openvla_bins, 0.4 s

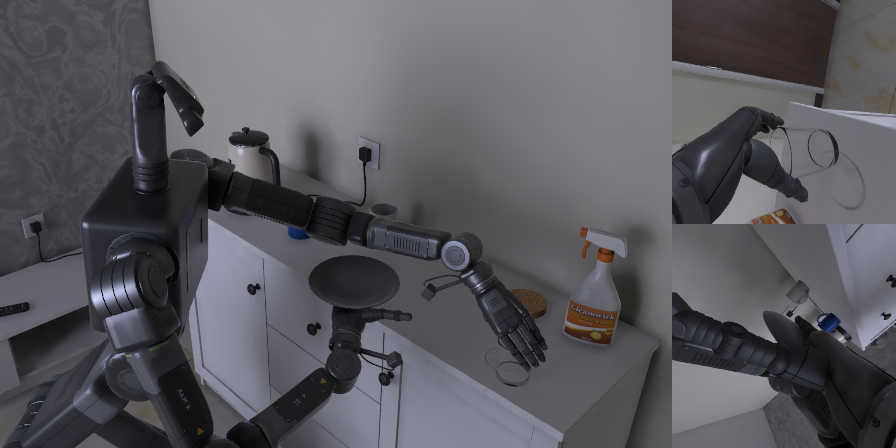R 52 97 1425, 5 -100 4, 16 5 99, 96, tips 122 1 32, 34 147 92, 5 157 98, -23 148 93, -49 123 84. L 366 247 1373, 54 69 49, -19 -47 86, 96, tips 15 12 123, 21 -104 125, 4 -106 125, -13 -107 122, -28 -104 102. Camera 951, 0 -88 -48

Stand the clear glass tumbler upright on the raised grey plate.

128 128 128 128 128 128 255 128 128 128 128 128 128 128 128 128 128 128 128 128 128 128 128 136 133 128 128 128 255 128 128 128 128 128 128 128 128 128 128 128 128 128 128 128
